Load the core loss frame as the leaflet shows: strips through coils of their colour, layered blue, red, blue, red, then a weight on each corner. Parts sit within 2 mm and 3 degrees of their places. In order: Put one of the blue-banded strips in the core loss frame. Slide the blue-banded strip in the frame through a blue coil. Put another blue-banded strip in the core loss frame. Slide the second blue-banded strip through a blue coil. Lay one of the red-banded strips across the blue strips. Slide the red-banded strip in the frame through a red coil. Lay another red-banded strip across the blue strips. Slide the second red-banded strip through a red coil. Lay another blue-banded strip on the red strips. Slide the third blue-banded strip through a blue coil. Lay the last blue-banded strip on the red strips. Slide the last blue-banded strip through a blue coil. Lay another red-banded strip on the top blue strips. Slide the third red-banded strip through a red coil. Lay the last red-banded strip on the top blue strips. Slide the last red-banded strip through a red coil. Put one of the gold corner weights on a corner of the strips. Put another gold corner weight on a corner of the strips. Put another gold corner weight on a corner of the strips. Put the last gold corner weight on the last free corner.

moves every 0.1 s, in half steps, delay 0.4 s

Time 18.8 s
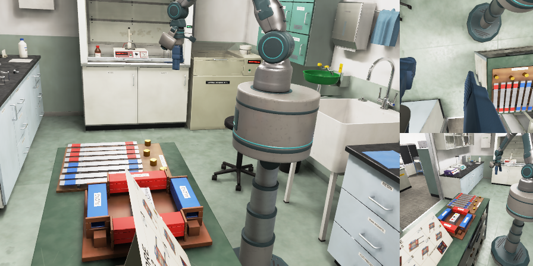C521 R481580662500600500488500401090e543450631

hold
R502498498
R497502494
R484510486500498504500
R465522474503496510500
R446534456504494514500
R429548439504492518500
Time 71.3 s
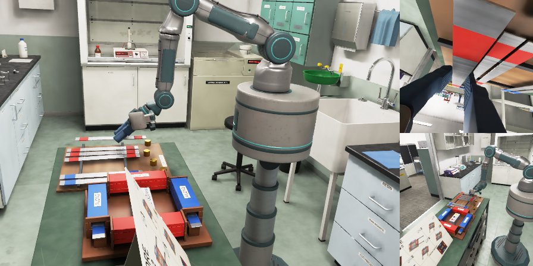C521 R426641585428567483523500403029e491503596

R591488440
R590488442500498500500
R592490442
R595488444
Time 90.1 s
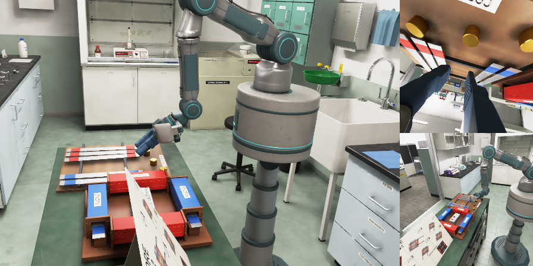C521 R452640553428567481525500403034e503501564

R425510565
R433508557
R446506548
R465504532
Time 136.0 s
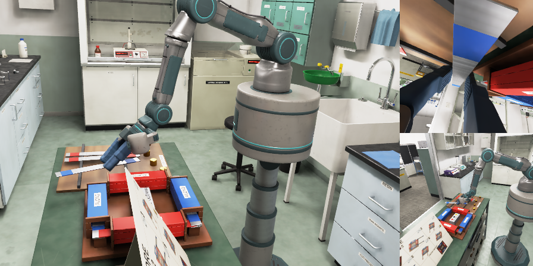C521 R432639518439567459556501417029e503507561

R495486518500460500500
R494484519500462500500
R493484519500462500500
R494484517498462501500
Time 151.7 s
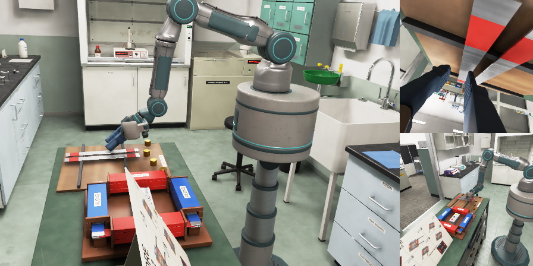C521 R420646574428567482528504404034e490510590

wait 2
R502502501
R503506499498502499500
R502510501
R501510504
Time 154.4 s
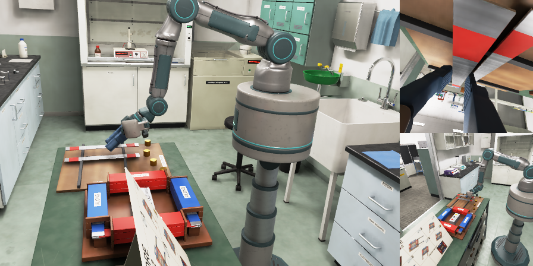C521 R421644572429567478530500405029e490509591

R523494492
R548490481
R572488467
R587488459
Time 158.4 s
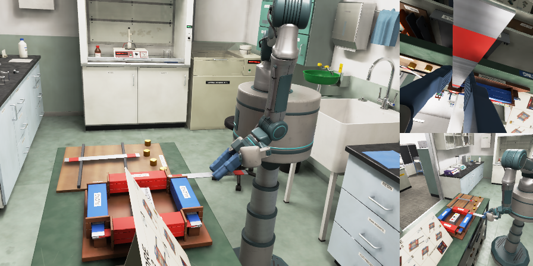C521 R524642516428567480527500404029e569505518

R498496501498500499500
R496496501
R494496500
R494498499
R494498499
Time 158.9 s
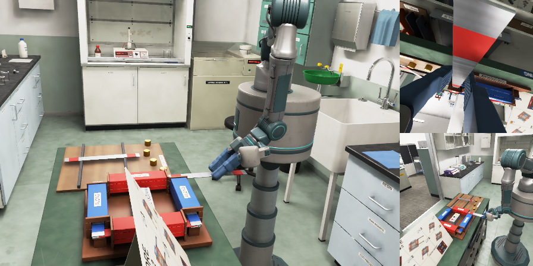C521 R523642516428567480527500404029e568504518

hold
R500496502
hold
hold
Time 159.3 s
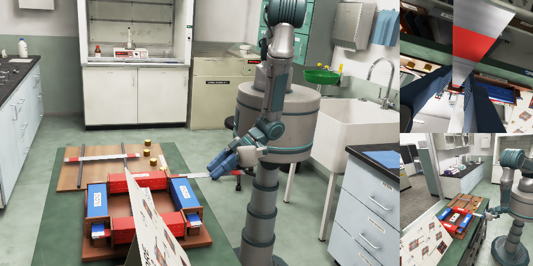C521 R522642515429567480527499404029e567504518

R481496495
R459496490
R442496486
R440496485500500502500
R446498487499500504500
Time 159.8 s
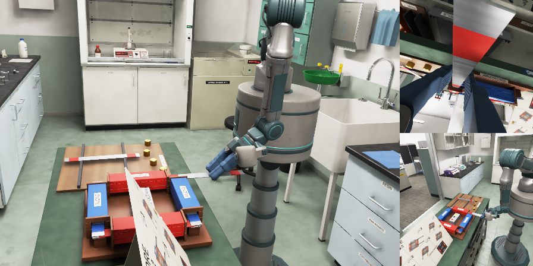C521 R521642515429567480527499404029e566504518

R455500489
R471500493499500506500
R484500498499500506500
R494498501
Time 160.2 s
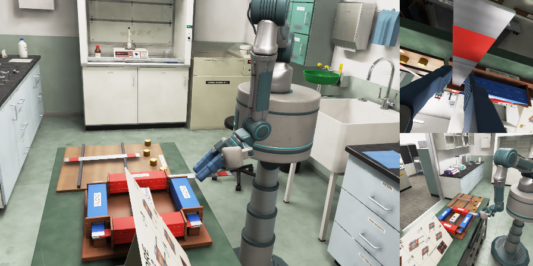C521 R510642512429567480527499404029e556504521

hold
hold
hold
R501500502500500500510
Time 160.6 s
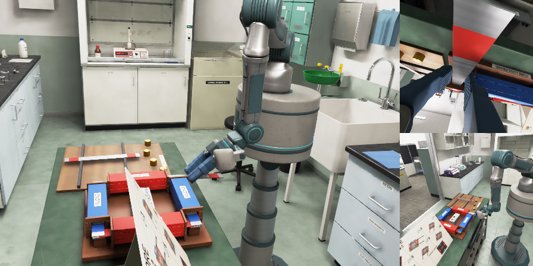C521 R502643510426564479527499404029e550506522

R501500502500500500508
hold
hold
R504496501
R514488501
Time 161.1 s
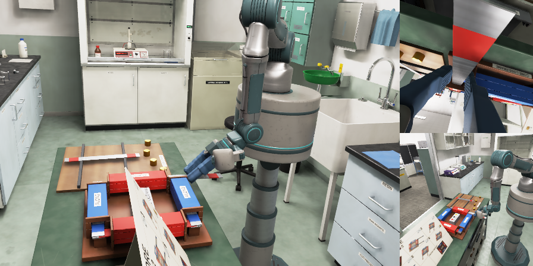C521 R502643510426564479527499404029e550506522

R524480504
R537472509
R549472518500500502500
R559480529499502506500
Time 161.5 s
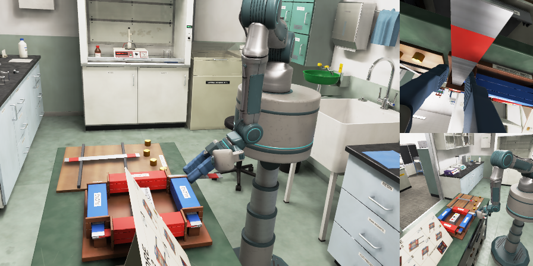C521 R502643510426564479527499404037e550506522

R567494537498502508500
R569500540498500508500
R567502541498500508500
R560506534499500506500
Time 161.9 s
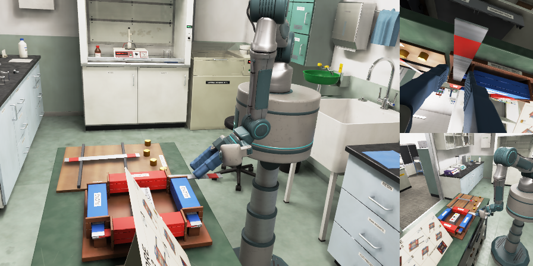C521 R509638512426564479527499404037e557502522

R551510527499500506500
R535510517
R521508508
R508504502
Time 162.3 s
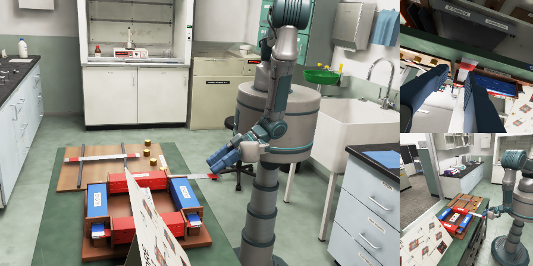C521 R523638519423560478526499404037e572506517

hold
hold
hold
R502498502500500502500
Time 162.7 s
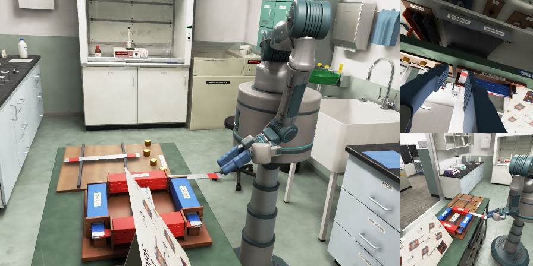C521 R531640523421557478526499404037e582511514

R502498502500500502463
R500506502
R496512501
R490510498
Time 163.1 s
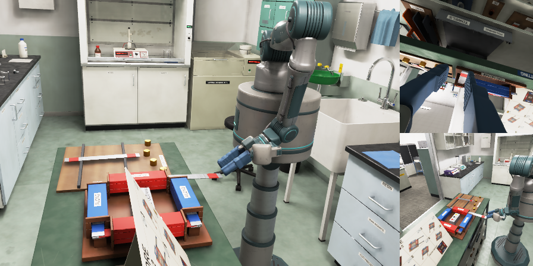C521 R531640523421558478526499404037e583511514

R482502496500500498500
R473498494501500494500
R463496491502500490500
R457496490502500490500
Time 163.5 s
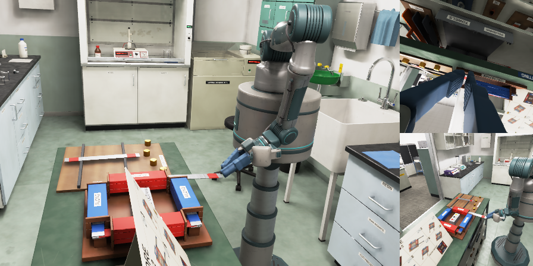C521 R531642523421557478526499404000e583514513

R457496491502500492500
R461494492502500490500
R461496492503500486500
R461498492506500477500
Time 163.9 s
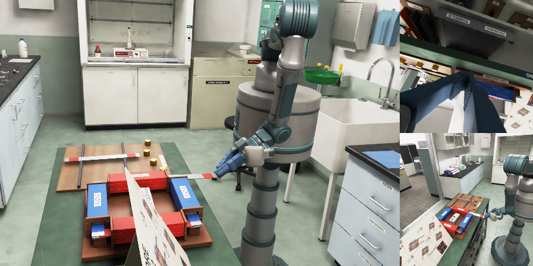C521 R525642521424561479526500403000e574511515

R463498492508500469500
R461500492509500465500
R463500492509500467500
R471500492507500475500
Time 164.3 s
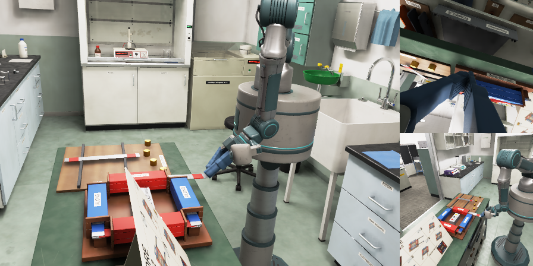C521 R516642519429568481526500404000e561505519

R477502494504500485500
R481504495502500492500
R480506497
R478506496
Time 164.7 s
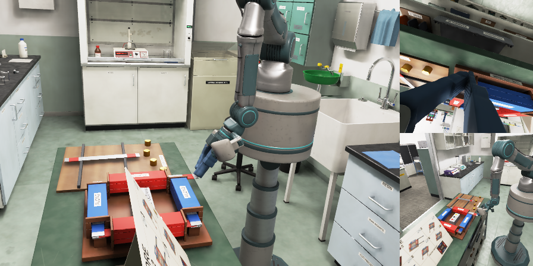C521 R508642517447584485526500403000e547494530

R476506496
R478506496498500506500
R482504497497502512500
R484500498494502521500
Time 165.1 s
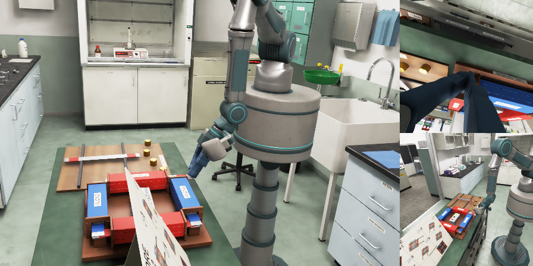C521 R504642515452586487526500404000e541491534

R484498498493500527500
R490500499494500525500
R494500498494500521500
R494500499496500515500
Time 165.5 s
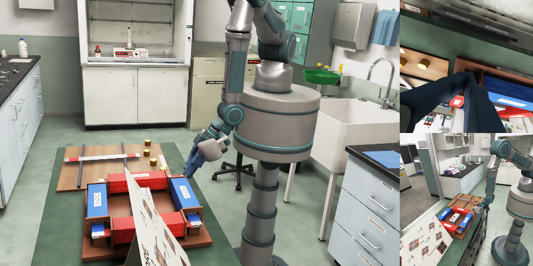C521 R499641514447583485526499403000e540493534

R494500499498500510500
R496500501
hold
hold
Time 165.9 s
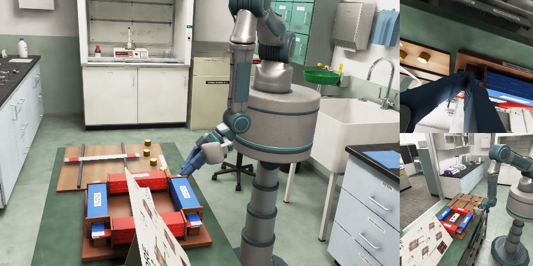C521 R497641514434572482526499403000e542499529

R500498500
R498498500
hold
hold
R512492503
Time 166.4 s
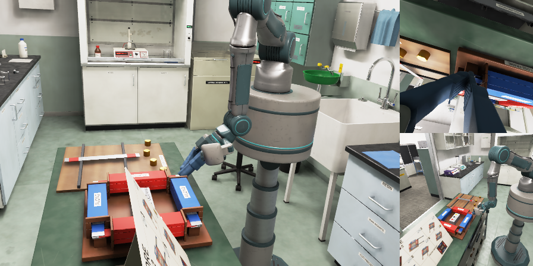C521 R496641513432570481526499403000e542501528

R521482507500500502500
R523468508498500506500
R521460507498500508500
R514464504498500506500
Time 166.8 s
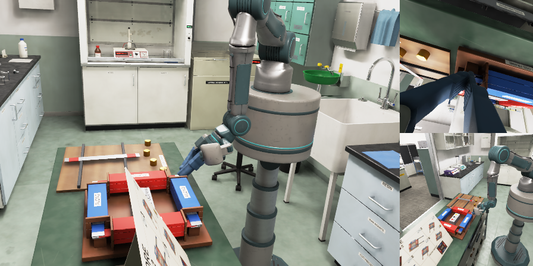C521 R495641513432571481526500403000e542501528

R507476504499500504500
R503488503
hold
hold
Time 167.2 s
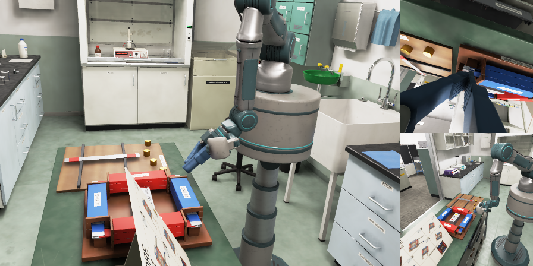C521 R499636514429568480526499403000e546497528

hold
R480494515500500500534
R456492528
R431490544
R416490553
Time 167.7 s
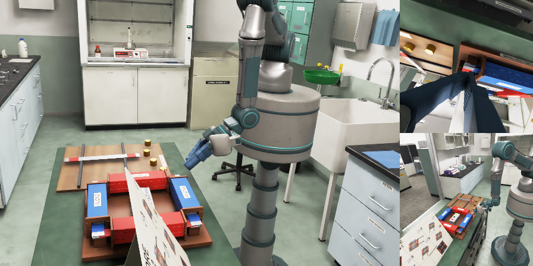C521 R500633514428567480526500403000e548495529

R409498557
R409508557499498502500
R411516556
R412518557
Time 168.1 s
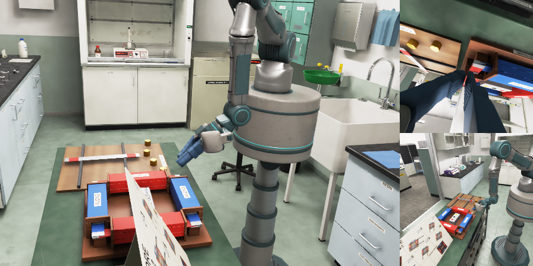C521 R491632519428567480526500404014e539494534

R410518556500500500500
R409520558
R410520556500498500500
R411520556
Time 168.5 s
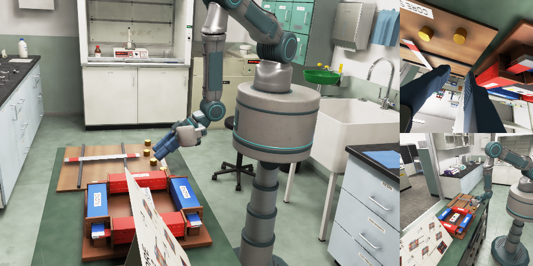C521 R471634531428567480527500404034e520496547

R411520557
R411520555
R420518552
R433514545500498500500
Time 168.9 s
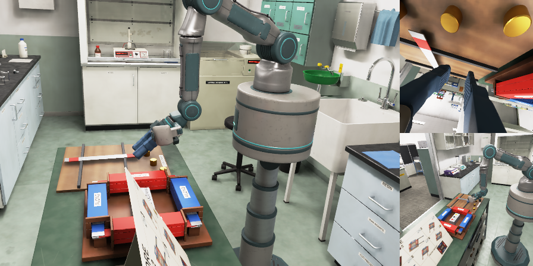C521 R451639543429567479528500404034e505501561

R454508530
R474502517
R492498506
hold
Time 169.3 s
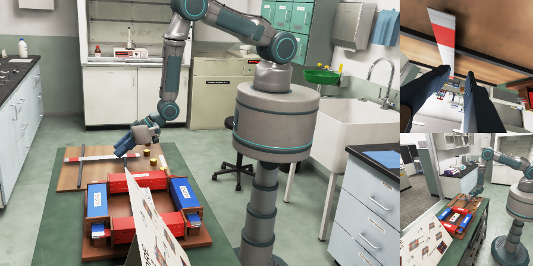C521 R433643553429567479528500404034e496507575

hold
R503506503500502500500
R503514503
R501518502
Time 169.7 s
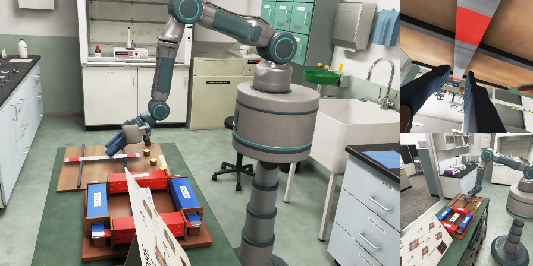C521 R424645559429567478529500404034e493510580

R501514504
R501514504
R501512504
R503508503
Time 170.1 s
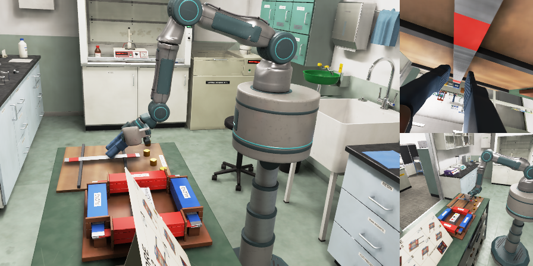C521 R424647559429567479528500404034e492511580

hold
hold
hold
R502498501500502500466
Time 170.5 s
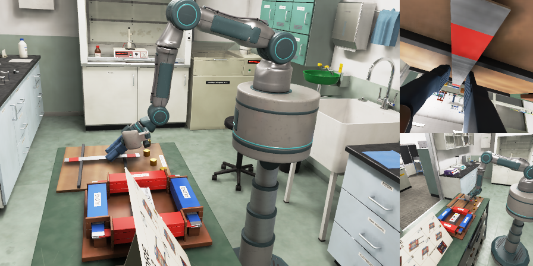C521 R424651560429567479528500404034e491515580

hold
hold
hold
hold
hold
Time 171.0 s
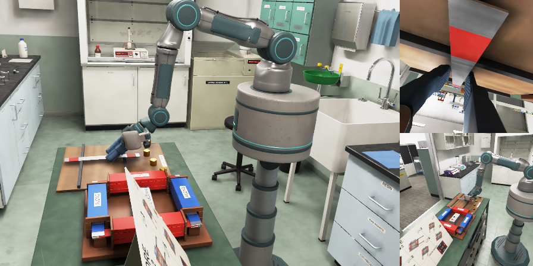C521 R424651560429567480528500404034e491515580

R502492501
R502482501
R501468502
R503456503
R501456502
R501466502
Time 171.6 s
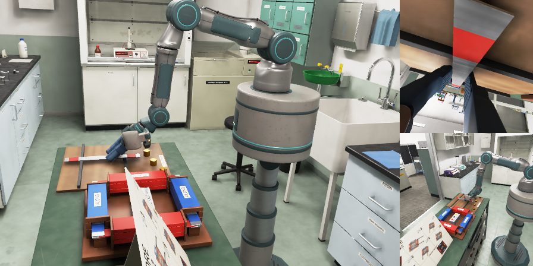C521 R424651560429567480528500404029e491515579

R501480502
R502488501
R502494501
hold
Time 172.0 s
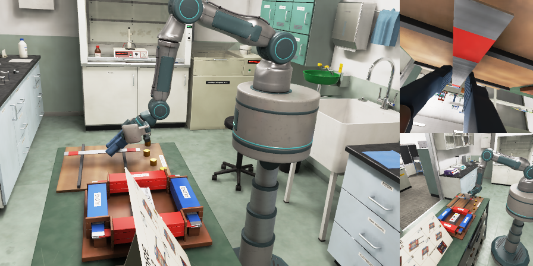C521 R424644560429567480528500404029e493508580

hold
R520490487
R542486471499500502500
R566480450
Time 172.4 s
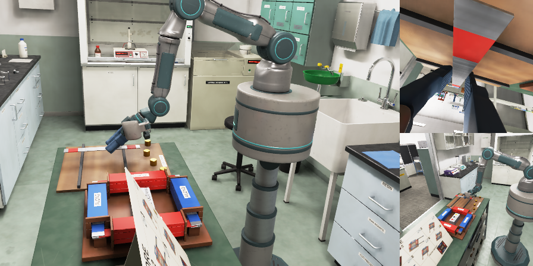C521 R424642560429567480528500404029e494506580

R578478439
R583476434
R585478435
R584476435
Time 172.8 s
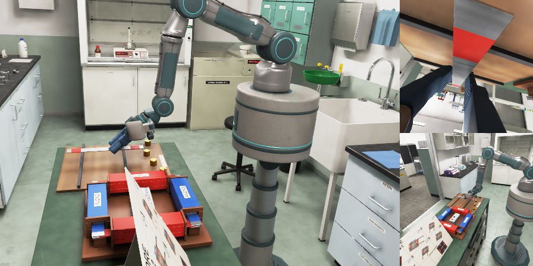C521 R430641555429567480527500404029e496505577

R586476433
R584476433
R586478433
R586478433
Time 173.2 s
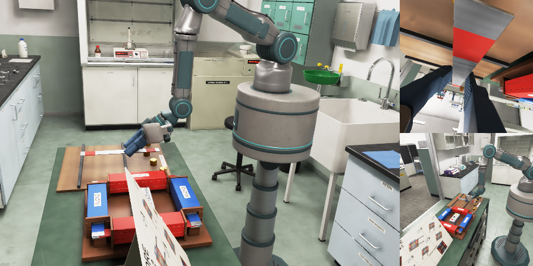C521 R447636541428567480527500404029e505500563

R584478433
R585486435
R586492434
R587494432
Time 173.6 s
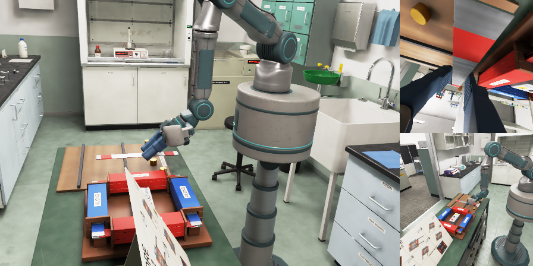C521 R465632526428567480527500404029e519495549

R587496432
R586496433500500500500
R586498434
R586498433
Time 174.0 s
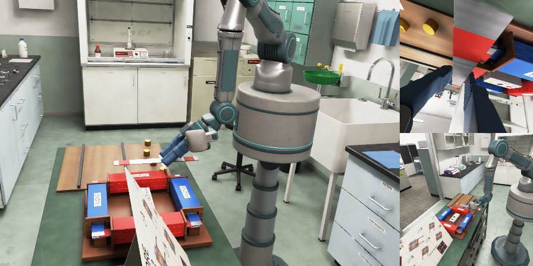C521 R483630511428567480527500404029e535493537

R587498432
R587500432
R586502434
R584504433
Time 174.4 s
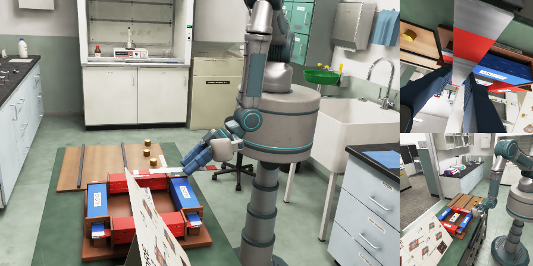C521 R502630496428567480527500404029e553493527

R585504431
R586504434
R585504434
R582506437
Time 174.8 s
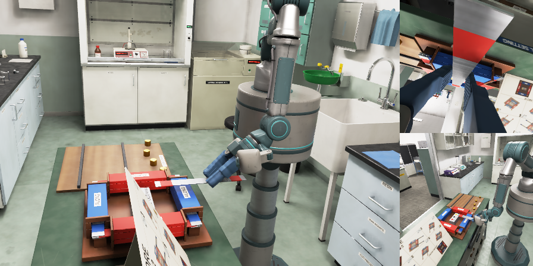C521 R520631481428567480527500404029e569496522

R574512441498500501500
R555522456
R532534470
R502532484
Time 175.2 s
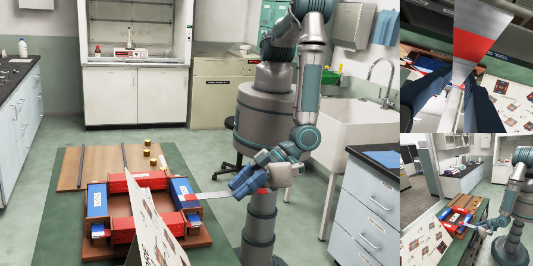C521 R538633467428567481527500404029e583501518

R479524492
R472512494
R478502496
R490496499
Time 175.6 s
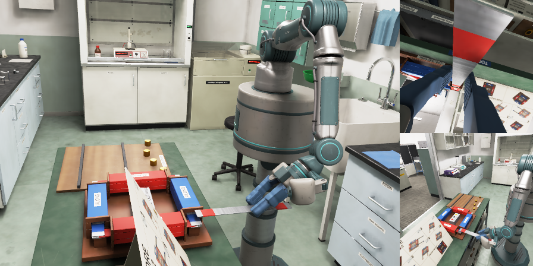C521 R548639457428566480526500403029e592510515

R495496503500500500500
hold
R499496502
hold
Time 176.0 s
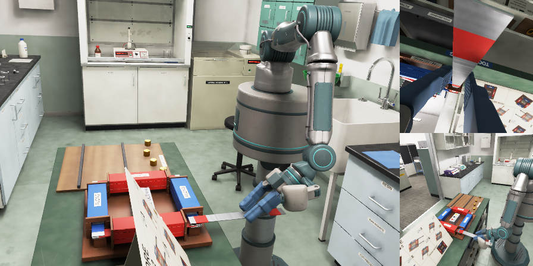C521 R543642456428567480527500404029e589514513

R496498501
R489500501
R487500501
R490498499
R494496500
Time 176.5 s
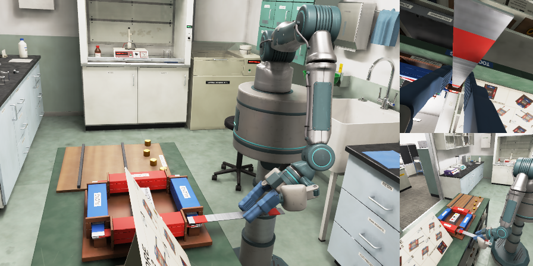C521 R543642456428567480526500404029e588514513

hold
hold
hold
hold
